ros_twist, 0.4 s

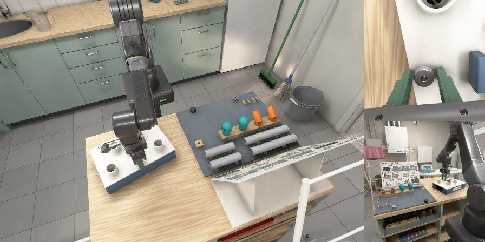R 600 -150 79, 1 0 -100, -99 -17 0, 36. Base. Camera 1084 -108 800, -64 19 -74, 33 94 -5

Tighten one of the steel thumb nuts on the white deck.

twist: {linear: {x: 0.000, y: 0.000, z: -0.001}, angular: {x: 0.00, y: 0.01, z: 2.06}}
gripper: {position: 0.036}
cmd_vel: {linear: {x: 0.000, y: 0.000}, angular: {z: 0.000}}
